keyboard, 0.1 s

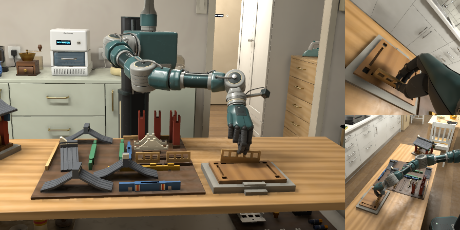R 230 401 1139, -4 100 -3, 10 -3 -99, 1, tips 15 38 124, 23 54 126, 6 54 125, -10 42 56, -22 42 51. Base. Camera 480, 1 25 97, 100 -3 0

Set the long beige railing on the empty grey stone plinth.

> d1 f1 l1 x1
